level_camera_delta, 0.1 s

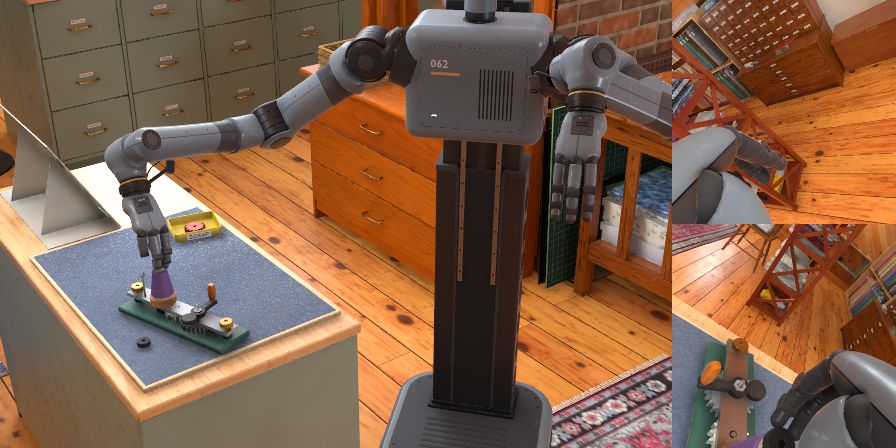R -397 938 1712, -1 100 0, 42 0 -91, 28, tips 17 25 124, 25 68 125, 6 69 125, -13 40 67. L 352 662 1376, 1 100 0, 28 0 96, 96, tips 17 13 122, 29 -106 123, 6 -107 125, -18 -107 121. Base. Camera 1094, -1 45 89, 100 3 0

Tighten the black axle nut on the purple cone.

R500501499500500500495t500505499i500498499m500497499r500500499 L500500499500500500500 B500500500
